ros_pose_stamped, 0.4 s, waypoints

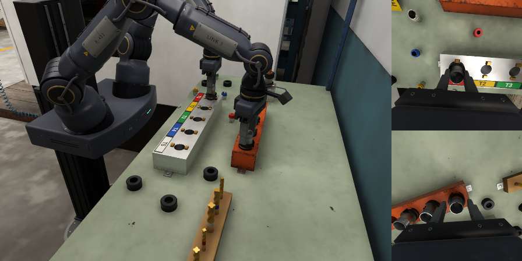R 588 -108 949, 0 0 -100, -25 -97 0, 51. L 400 177 954, 0 0 -100, -1 -100 0, 32. Base. Camera 648 -771 1369, -26 81 -53, 95 32 1
right_pose: {position: {x: 0.5882, y: -0.1077, z: 0.9492}, orientation: {x: -0.992, y: 0.125, z: 0.002, w: 0.000}}
right_gripper: {position: 0.0507}
left_pose: {position: {x: 0.3999, y: 0.1770, z: 0.9543}, orientation: {x: 1.000, y: -0.004, z: -0.001, w: 0.000}}
left_gripper: {position: 0.0317}
base: {forward: 0.0000, left: 0.0000, turn_left: 0.000}

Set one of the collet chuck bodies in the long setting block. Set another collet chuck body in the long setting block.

right_pose: {position: {x: 0.5884, y: -0.1079, z: 0.9483}, orientation: {x: -0.992, y: 0.125, z: 0.002, w: 0.001}}
left_pose: {position: {x: 0.3997, y: 0.1774, z: 0.9485}, orientation: {x: 1.000, y: -0.003, z: -0.001, w: 0.000}}
left_gripper: {position: 0.0000}
base: {forward: -0.0001, left: 0.0003, turn_left: 0.000}
